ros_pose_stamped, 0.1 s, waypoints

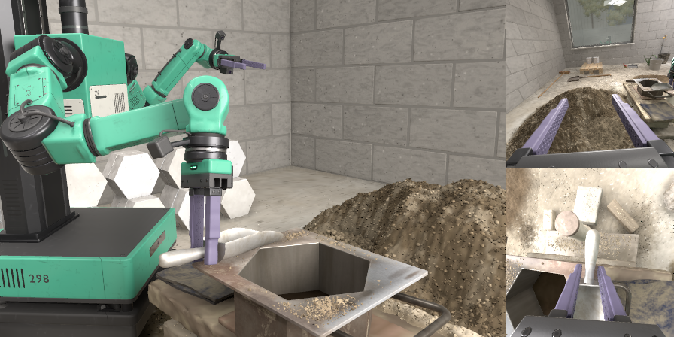R 448 -481 378, -1 -28 -96, -70 69 -19, 28. L 454 340 663, 77 -61 -17, -62 -79 0, 80. Camera 580 -1072 633, -9 97 -21, 100 9 -3
right_pose: {position: {x: 0.4482, y: -0.4807, z: 0.3777}, orientation: {x: 0.373, y: -0.917, z: 0.128, w: 0.060}}
right_gripper: {position: 0.0279}
left_pose: {position: {x: 0.4540, y: 0.3397, z: 0.6626}, orientation: {x: 0.724, y: -0.250, z: 0.608, w: 0.211}}
left_gripper: {position: 0.0800}

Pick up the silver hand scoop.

right_pose: {position: {x: 0.4483, y: -0.4809, z: 0.3784}, orientation: {x: 0.390, y: -0.917, z: 0.028, w: -0.083}}
left_pose: {position: {x: 0.4538, y: 0.3397, z: 0.6629}, orientation: {x: 0.724, y: -0.250, z: 0.607, w: 0.210}}
